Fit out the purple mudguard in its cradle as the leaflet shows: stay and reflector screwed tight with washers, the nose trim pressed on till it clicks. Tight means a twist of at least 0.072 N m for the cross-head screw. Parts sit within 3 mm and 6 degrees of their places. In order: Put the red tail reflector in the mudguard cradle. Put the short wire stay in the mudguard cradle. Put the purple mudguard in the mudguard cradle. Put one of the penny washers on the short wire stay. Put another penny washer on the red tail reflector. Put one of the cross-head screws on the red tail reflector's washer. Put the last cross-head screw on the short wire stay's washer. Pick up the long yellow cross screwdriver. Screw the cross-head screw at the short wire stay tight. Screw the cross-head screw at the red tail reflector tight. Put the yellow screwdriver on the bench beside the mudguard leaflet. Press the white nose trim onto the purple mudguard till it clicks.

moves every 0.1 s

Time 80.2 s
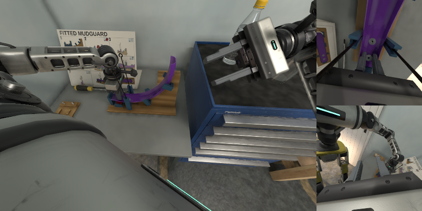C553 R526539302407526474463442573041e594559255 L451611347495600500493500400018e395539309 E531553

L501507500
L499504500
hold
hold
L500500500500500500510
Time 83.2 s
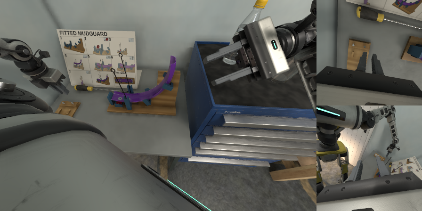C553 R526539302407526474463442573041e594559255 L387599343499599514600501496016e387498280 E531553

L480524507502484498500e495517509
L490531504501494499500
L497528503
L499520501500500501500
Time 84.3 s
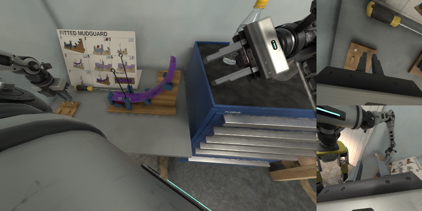C553 R526539302407526474463442573041e594559255 L383612345499599516600500506016e386506286 E531553

L500505501
L501510501
L502514501
L501515501500499499500
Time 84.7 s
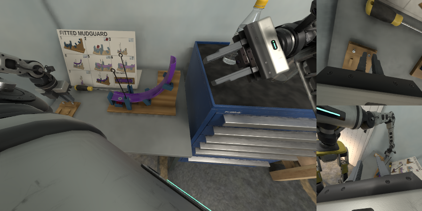C553 R526539302407526474463442573041e594559255 L384617346499599516600500506016e386509288 E531553

L501512501
L501508501500500500500
L500505500
hold
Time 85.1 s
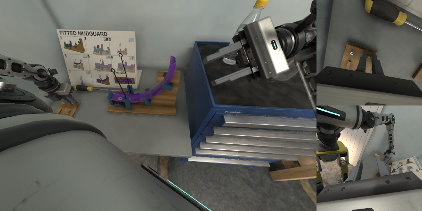C553 R526539302407526474463442573041e594559255 L384620346499599515600500507016e386511290 E531553

hold
L500500500500500500484
hold
hold
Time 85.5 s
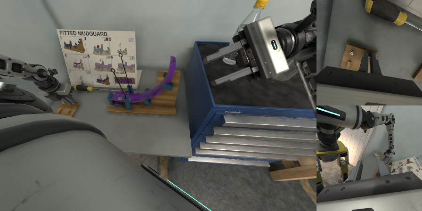C553 R526539302407526474463442573041e594559255 L384620346499599515600500507008e386511290 E531553

hold
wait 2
L500493500
L500484500
L500473499
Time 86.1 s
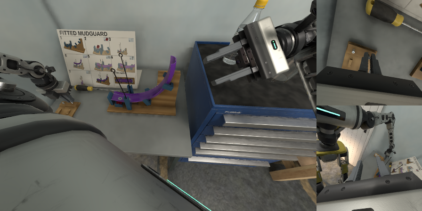C553 R526539302407526474463442573041e594559255 L384616346499599516600500507008e386509289 E531553

L501465498500501500500
L504458495500505501500
L510457494499510501500
L519469494498518502500e501487484
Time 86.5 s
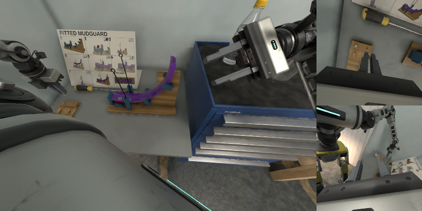C553 R526539302407526474463442573041e594559255 L387598344499599515600502496008e387499280 E531553

L527485496497525504500
L530494497497528505500
L530496497496529504500
L531495498496529503500
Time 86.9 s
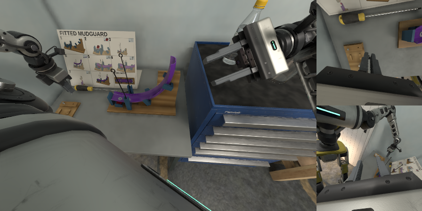C553 R526539302407526474463442573041e594559255 L400595342498599511588507454008e387497280 E531553

L531496498497528503500
L531497499497528503500
L532497500497529503500
L532497500496529503500
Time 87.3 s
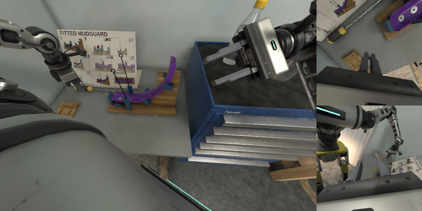C553 R526539302407526474463442573041e594559255 L414593342497600507560507420008e388499283 E531553

L533498501496529502500
L534499504497528502500
L535500506497528502500
L537503509496529501500
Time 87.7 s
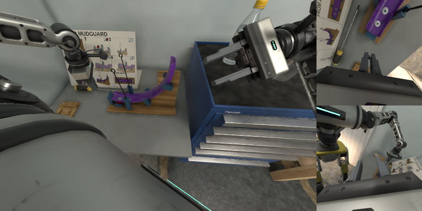C553 R526539302407526474463442573041e594559255 L429593344496600503519504402008e388506292 E531553

L538508513496527501500
L532520511497519501500
L523529507498511500500
L514526504500505500500
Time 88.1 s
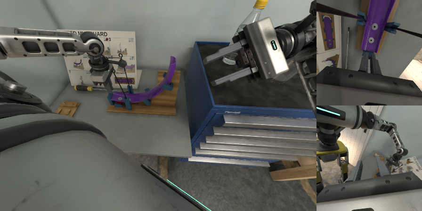C553 R526539302407526474463442573041e594559255 L442602348495600500494499400008e391525304 E531553

L507519501
L502510500
L500503500
hold
hold
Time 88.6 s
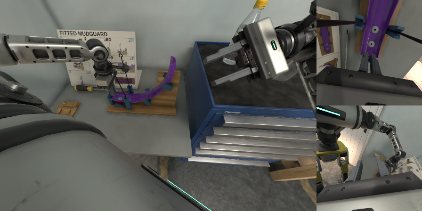C553 R526539302407526474463442573041e594559255 L443606348495600500494500400008e392529305 E531553

hold
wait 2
L506503500
L512506499500500501500
L516508498499500502500
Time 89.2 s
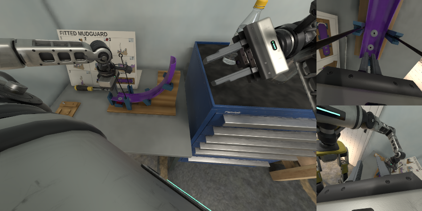C553 R526539302407526474463442573041e594559255 L446607348494600500494500400008e393533307 E531553

L518509498499500502500
L513509499
L506507500
L500505500
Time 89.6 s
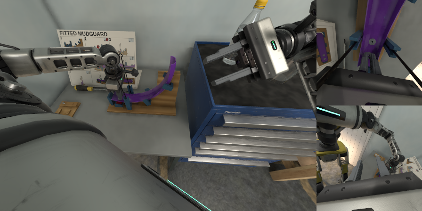C553 R526539302407526474463442573041e594559255 L451611347493600499494499400008e396541309 E531553

hold
L498503500
L499504500
hold
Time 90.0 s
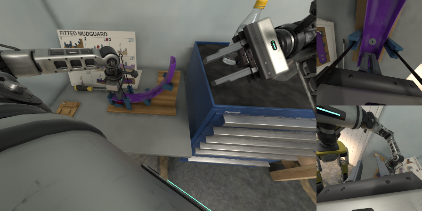C553 R526539302407526474463442573041e594559255 L450612347492600499494499400008e396541309 E531553

L500502500
hold
hold
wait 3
L500502500
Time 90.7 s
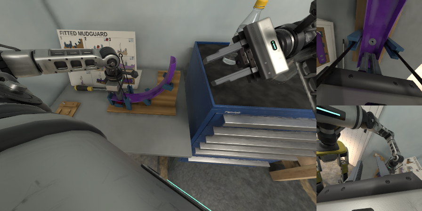C553 R526539302407526474463442573041e594559255 L450612347493600499494499400008e396541309 E531553

L499504500500499501500
hold
L500501500500500500510
L500500500500501500508
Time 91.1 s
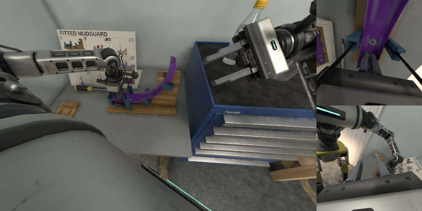C553 R526539302407526474463442573041e594559255 L450613347492600499494499400012e396541309 E531553

hold
hold
hold
hold
L501493500
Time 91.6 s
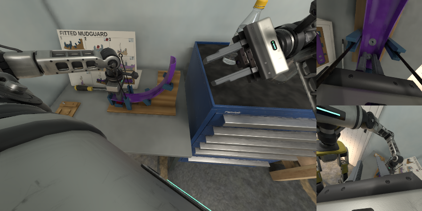C553 R526539302407526474463442573041e594559255 L450613347492600499494499400016e396541309 E531553

L500485500
L490474501
L479467501500499500500
L469467497500498500500
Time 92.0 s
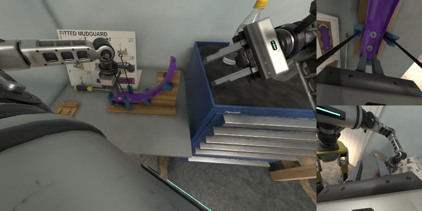C553 R526539302407526474463442573041e594559255 L446603348492600500494499400016e393533307 E531553

L461472492500496501500e487447476
L453484486499491503500e490449472
L447496484499485505500e494456473
L444502487500482506500e498465477
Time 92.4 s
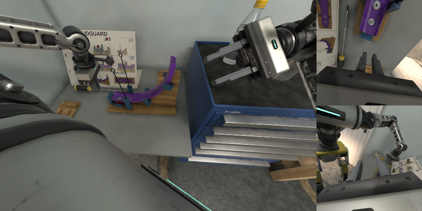C553 R526539302407526474463442573041e594559255 L426595342488599498508499400016e388511295 E531553

L442503492501480507500
L441502498501478508500
L441502503502476509500
L441503507503476510500
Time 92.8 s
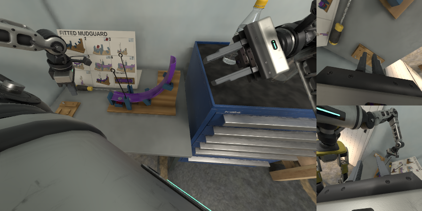C553 R526539302407526474463442573041e594559255 L400596341478597494540504409016e389502290 E531553

L442504509503476511500
L448509509503479510500
L457517508503483508500
L471525505502490505500
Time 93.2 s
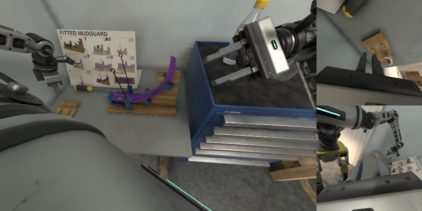C553 R526539302407526474463442573041e594559255 L377601345467594489566515426016e389506293 E531553

L485529502501496502500
L493526500
L497518500
L499509500
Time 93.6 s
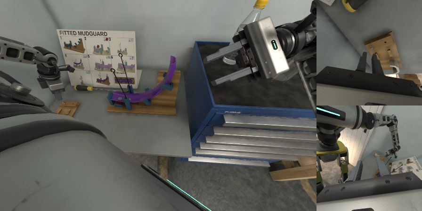C553 R526539302407526474463442573041e594559255 L372611345466593488569516429016e389512297 E531553

L500503500
hold
hold
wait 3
L499504500
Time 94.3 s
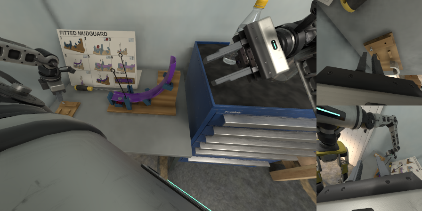C553 R526539302407526474463442573041e594559255 L372612345466593489568516429016e389513297 E531553

L498509499
L498514498
L498515497
L499513498501500500500
